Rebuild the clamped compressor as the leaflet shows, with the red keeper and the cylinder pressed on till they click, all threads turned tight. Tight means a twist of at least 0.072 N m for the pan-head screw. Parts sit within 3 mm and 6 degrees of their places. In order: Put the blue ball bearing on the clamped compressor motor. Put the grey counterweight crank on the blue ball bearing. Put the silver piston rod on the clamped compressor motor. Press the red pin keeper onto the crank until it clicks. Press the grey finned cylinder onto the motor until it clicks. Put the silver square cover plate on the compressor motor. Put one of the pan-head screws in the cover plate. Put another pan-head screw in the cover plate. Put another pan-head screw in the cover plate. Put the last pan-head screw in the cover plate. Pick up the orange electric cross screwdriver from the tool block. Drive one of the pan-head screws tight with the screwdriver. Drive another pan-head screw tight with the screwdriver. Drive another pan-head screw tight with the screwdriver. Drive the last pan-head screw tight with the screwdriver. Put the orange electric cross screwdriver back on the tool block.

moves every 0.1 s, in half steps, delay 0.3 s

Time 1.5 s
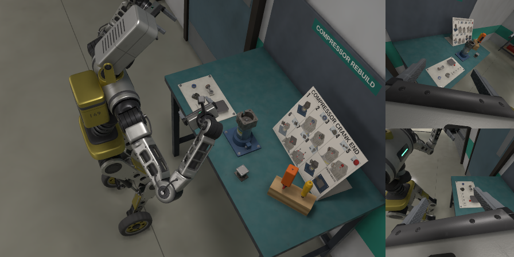C555 R508794486470546584585474545110e488820406 L479797609582542460461490409110e395834629

hold
B500500498
B500500494
B500500488
B500500482
B500500476
B500500471
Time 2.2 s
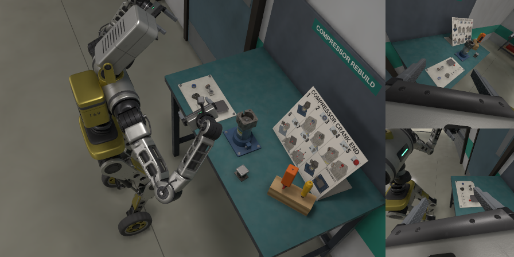C555 R508794486471546584586474544110e487820405 L480797609581542460460490409110e395834629

B500500465
R500500498 L502500498 B500500460
B500500454
B500500449
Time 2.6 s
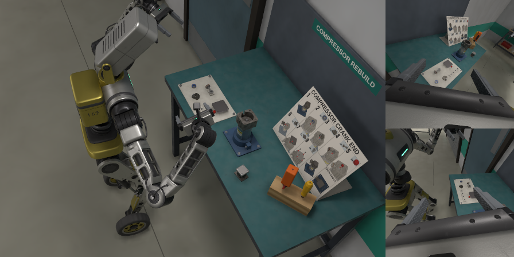C555 R505794478478546586589474537110e479820400 L488797603578542453452490413110e404834630

B500500445
B500500441
B500500437
B500500433
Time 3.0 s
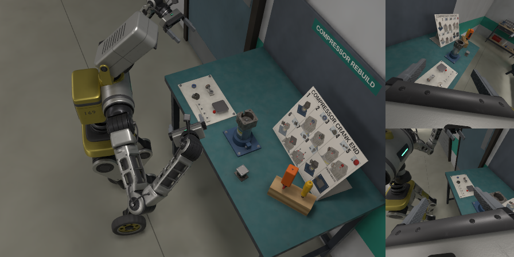C555 R501794467489546588593474525110e464821393 L499797593571542444442490419110e421834630

R498500500 B500500429
B500500426
B500500423
B500500421
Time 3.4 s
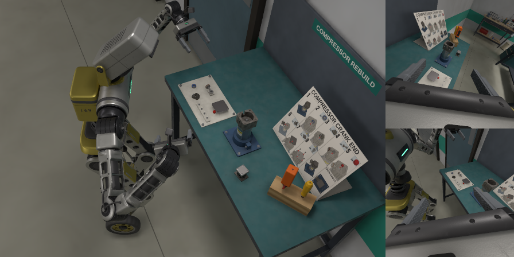C555 R491794451506546589596474507110e440821385 L514797575559542431427490432110e444834627

B500500420
B500500419
B500500417
B500500416
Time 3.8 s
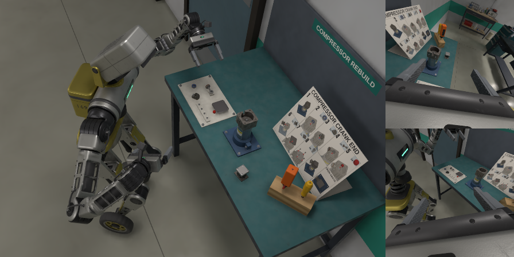C555 R472794433529546584595474481110e410821383 L527797546538542418412490454110e471834617

B500500416
B500500417
L500500500 B500500417
B500500418
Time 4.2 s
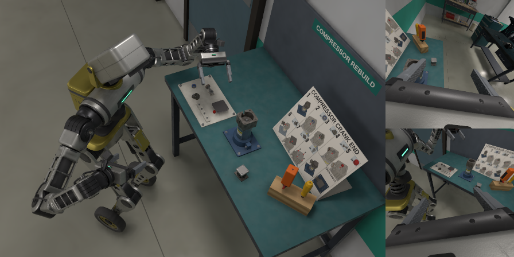C555 R451794421550546574587474458110e378821388 L533797516516542411403490478110e496834599

B500500420
B500500422
R500500500 B500500424
B500500426
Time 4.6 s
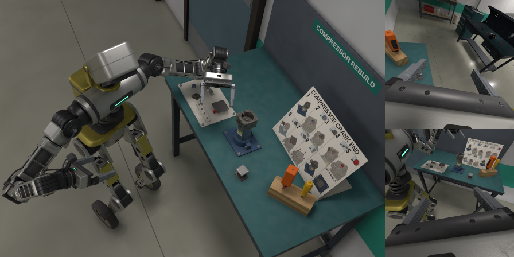C555 R427794414567546559573474437110e348821401 L531797486493542409401490503110e516834575

B500500430
B500500434
B500500437
B500500441
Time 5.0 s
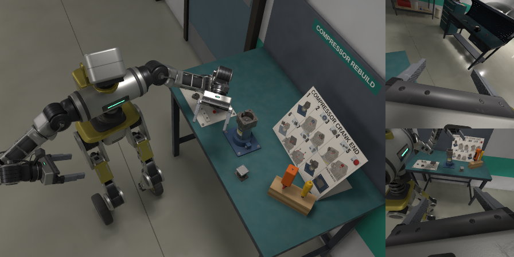C555 R404794414579546542557474422110e325821420 L522797460472542413404490526110e529834550

B500500445
B500500450
B500500455
B500500461
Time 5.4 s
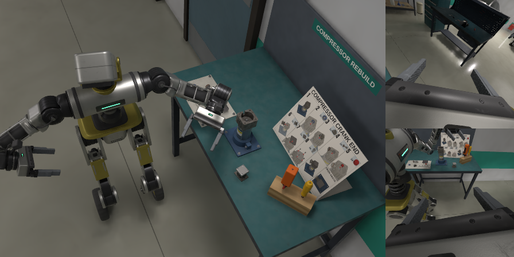C555 R386794418585546526541474413110e309821439 L511797440456542420411490544110e534834527

L502500502 B500500466
R502500500 B500500472
B500500477
B500500483
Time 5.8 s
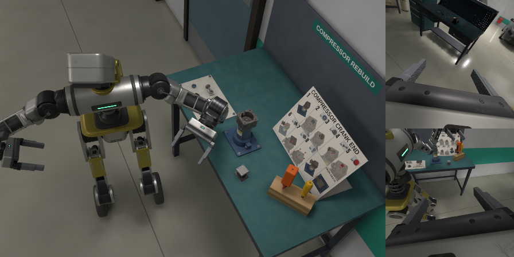C555 R376794422588546515530474408110e300821455 L502797429447542426416490554110e535834509

B500500489
B500500495
B504500499
B514500500
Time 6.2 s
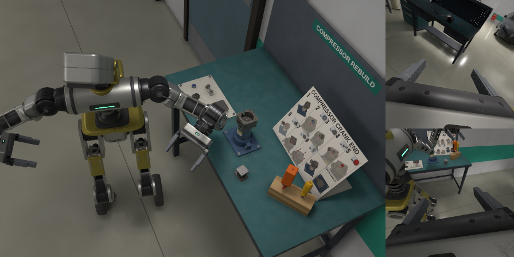C555 R369794425588546509523474406110e296821464 L495797423442542430421490560110e535834501

R502502496 B526500500
L502502496 B537500500
B547500500
B555500500
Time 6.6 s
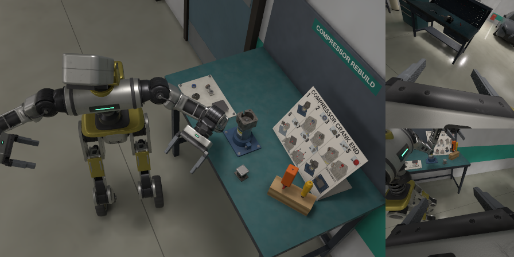C555 R369794422589546508522473406110e296821462 L496797419441542431421490561110e535834497

B560500500
R500500498 B563500500
B563500500
B561500501
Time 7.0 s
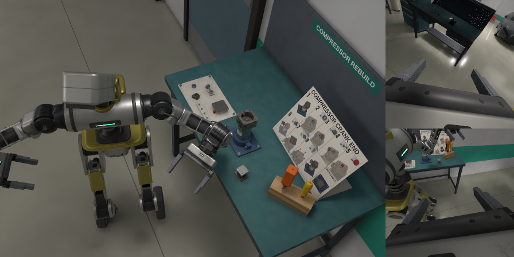C555 R374794400588546508522474406110e300821443 L500797398441542431421490561110e539834478

B557500501
B550500500
B541500500
B530500500
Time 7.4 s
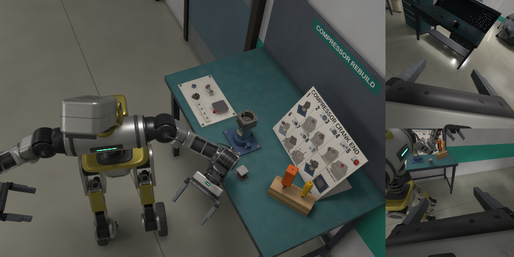C555 R379794373588546508523474406110e305820415 L505797371441542431421490561110e544834451

B519500500
hold
B501500503
B500500508
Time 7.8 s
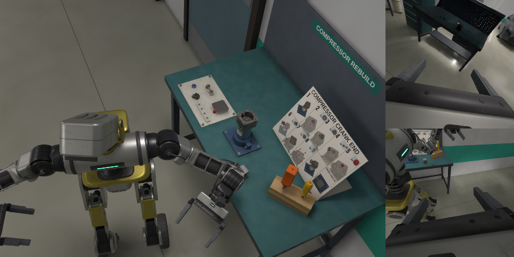C555 R382794356588546509523474406110e309820397 L509797354441542431421490561110e548834432

B502500515
B504500521
B505500526
B506500532
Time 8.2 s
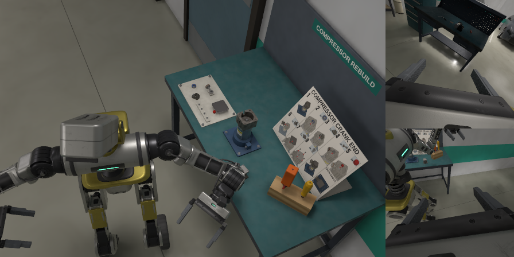C555 R383794355588546509524474406110e310820393 L510797355442542430420490560110e548834432

B507500537
B508500543
B508501548
R502500500 L502500502 B508501552
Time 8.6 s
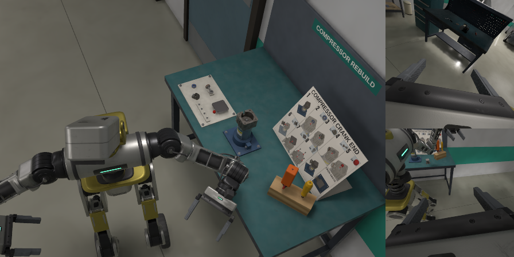C555 R392794349587546518532474409110e314820382 L518797360449542425415490552110e549834439

B509500557
B510500561
B511501565
B512501569
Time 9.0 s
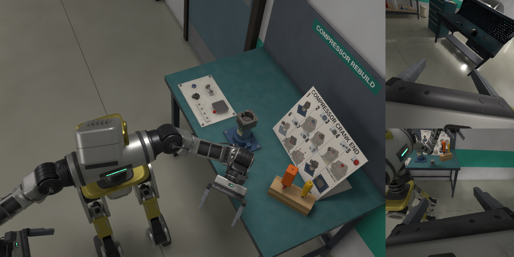C555 R408794341583546531546474415110e325820363 L530797372461542418408490539110e549834454

B512501572
R501500498 B512501575
B513501577
B513501580
